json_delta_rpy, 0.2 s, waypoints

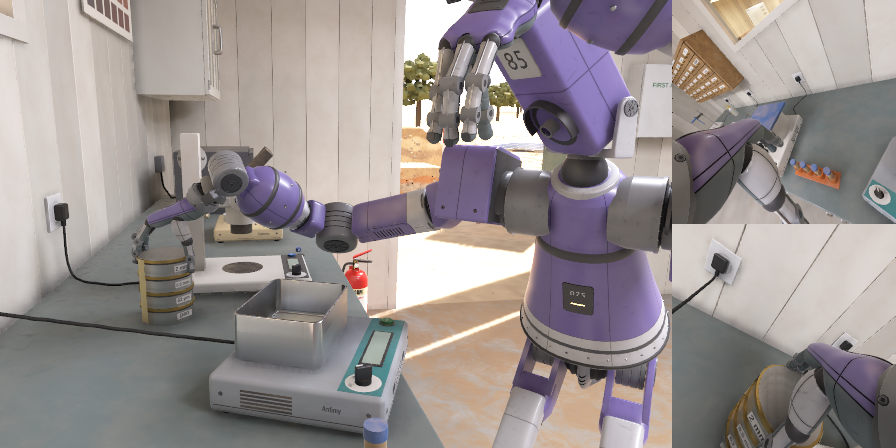R 448 -682 117, 9 -14 -99, 49 -86 16, 94, tips 18 -12 122, 21 96 125, 4 97 125, -13 94 121. L 533 -38 385, 0 0 -100, -100 0 0, 96, tips 15 12 123, 21 -106 124, 4 -106 125, -13 -107 122. Camera 1027 161 394, -79 -57 -20, -59 81 1

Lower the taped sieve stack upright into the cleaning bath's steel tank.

{"right": {"position": {"x": 0.8, "y": -0.8, "z": -1.0}, "rotation": {"roll": -0.2, "pitch": -0.1, "yaw": -0.1}, "grip": 0.82, "thumb": {"thumb_x": -2.7, "thumb_y": 21.3, "thumb_z": 2.6}, "index": {"index_x": -1.0, "index_y": -23.8, "index_z": 0.8}, "middle": {"middle_x": 0.3, "middle_y": -15.5, "middle_z": -1.1}, "ring": {"ring_x": 0.5, "ring_y": -8.6, "ring_z": 0.1}}, "left": {"position": {"x": 0.6, "y": -0.4, "z": -0.2}}}
